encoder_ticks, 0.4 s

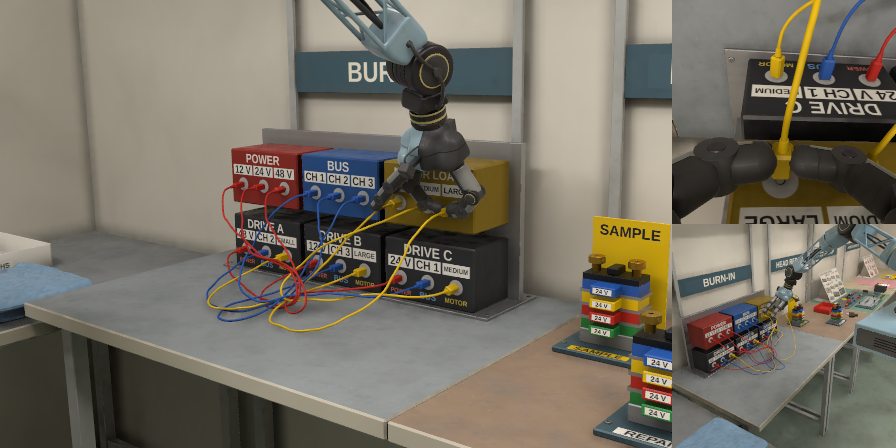R joints 33 69 27 67 -18 31 -114, 952 -233 1041, 35 14 -93, -21 98 7, 7, tips 0 -17 157, 30 125 157, 0 14 159, -30 126 156. Torso joints 773. Camera -127 -1266 1330, 62 76 -20, 77 -63 -3
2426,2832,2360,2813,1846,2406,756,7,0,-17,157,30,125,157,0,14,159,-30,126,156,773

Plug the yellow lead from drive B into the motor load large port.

2429,2830,2361,2817,1846,2413,752,0,0,-18,157,30,125,156,0,13,159,-30,125,156,773
